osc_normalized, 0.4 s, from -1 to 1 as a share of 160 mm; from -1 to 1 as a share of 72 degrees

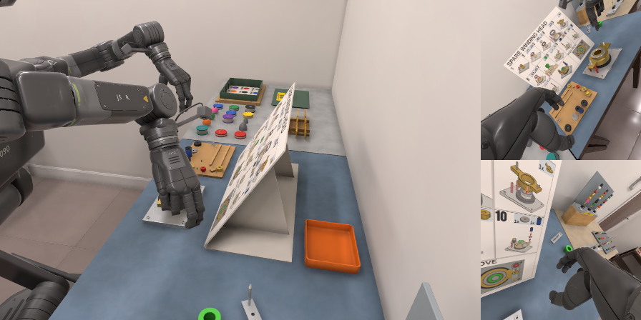R 528 -178 106, 0 0 -100, 51 -86 0, 45, tips 15 17 125, 24 77 126, 7 77 126, -10 40 66, -21 39 59. L 434 274 162, 0 0 -100, -81 58 0, 61, tips 15 -9 124, 24 -85 126, 6 -85 125, -10 -40 66, -21 -40 59. Base. Camera 619 -703 533, 2 87 -50, 100 -1 3

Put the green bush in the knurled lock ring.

[0.187, -0.573, -0.091, 0.001, 0.000, 0.169, 0.05, 0.000, -0.006, 0.000, 0.000, 0.000, 0.000, 0.000, 0.000, 0.000, 0.000, 0.000, 0.000, 0.000, 0.000, 0.000, 0.000, 0.000, 0.000, 0.000, 0.000, 0.000, -0.27, 0.000, 0.000, 0.000, 0.000, 0.000, 0.000, 0.000, 0.000, 0.000, 0.000, 0.000, 0.000, 0.000, 0.000, 0.000, 0.000, 0.000, 0.000]
